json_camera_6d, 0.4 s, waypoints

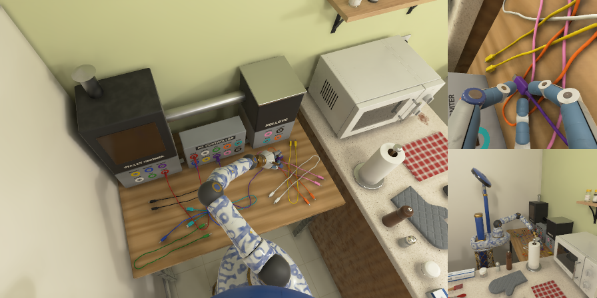R 280 48 1473, 65 -5 76, -53 68 50, 19, tips 0 -18 147, 15 9 147, -15 9 147. Base. Camera 1335, -1 -49 -87
{"arm": {"position": [0.280, 0.048, 1.473], "rotation": [0.540, 0.728, -0.422, -0.530, 0.684, 0.502], "gripper": 0.019, "thumb": [0.000, -0.018, 0.147], "index": [0.015, 0.009, 0.147], "middle": [-0.015, 0.009, 0.147]}, "base": [0.000, 0.000, 0.000]}

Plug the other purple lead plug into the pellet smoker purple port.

{"arm": {"position": [0.282, 0.052, 1.480], "rotation": [0.550, 0.723, -0.418, -0.526, 0.689, 0.499], "gripper": 0.020, "thumb": [0.000, -0.018, 0.147], "index": [0.016, 0.009, 0.147], "middle": [-0.016, 0.009, 0.147]}, "base": [0.000, 0.000, 0.000]}
